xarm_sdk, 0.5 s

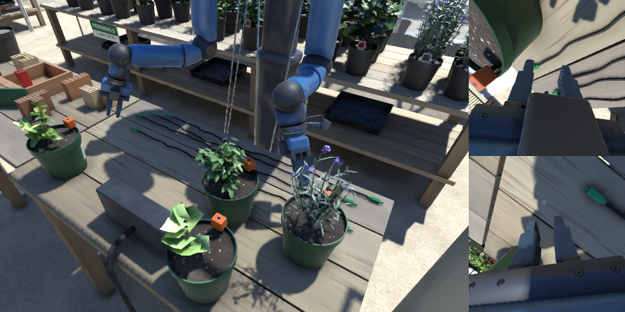R 438 -387 98, 23 -26 -94, -63 69 -35, 22. L 392 339 118, 24 42 -88, -73 -52 -45, 36. Base. Camera 945 493 669, -63 -42 -65, -56 83 0
right.set_servo_cartesian([438.5, -387.1, 97.7, -159.6, -0.2, -137.9])
right.set_gripper_position(199)
left.set_servo_cartesian([392.2, 339.4, 117.9, -152.9, 10.5, -49.2])
left.set_gripper_position(324)
base.move(0.0, 0.0, 0.0)

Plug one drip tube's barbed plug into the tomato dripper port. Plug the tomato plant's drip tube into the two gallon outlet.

right.set_servo_cartesian([436.1, -384.4, 98.5, -159.3, -1.1, -136.9])
left.set_servo_cartesian([389.9, 343.8, 115.8, -152.8, 11.3, -50.2])
base.move(-0.8, 1.2, 0.0)
